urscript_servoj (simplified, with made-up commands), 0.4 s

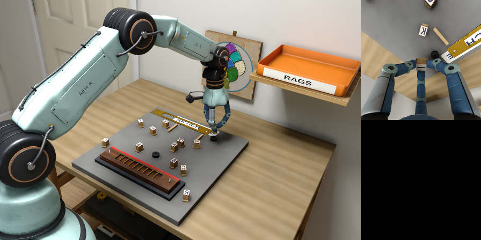R joints 33 45 68 -5 60 -23, 490 -371 112, -8 -12 -99, 99 -14 -6, 14, tips 0 -17 146, 16 11 146, -7 5 142. Torso joints 272. Base. Camera -491 -450 739, 83 18 -53, 23 -97 4
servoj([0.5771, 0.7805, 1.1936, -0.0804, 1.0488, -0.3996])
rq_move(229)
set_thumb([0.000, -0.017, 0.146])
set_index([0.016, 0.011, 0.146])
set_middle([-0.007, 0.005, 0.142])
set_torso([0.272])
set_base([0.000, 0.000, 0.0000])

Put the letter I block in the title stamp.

servoj([0.5548, 0.5571, 1.6318, -0.0805, 0.8793, -0.1099])
rq_move(255)
set_thumb([0.000, -0.009, 0.143])
set_index([0.008, 0.000, 0.141])
set_middle([-0.005, 0.005, 0.141])
set_base([0.000, 0.000, -0.0001])
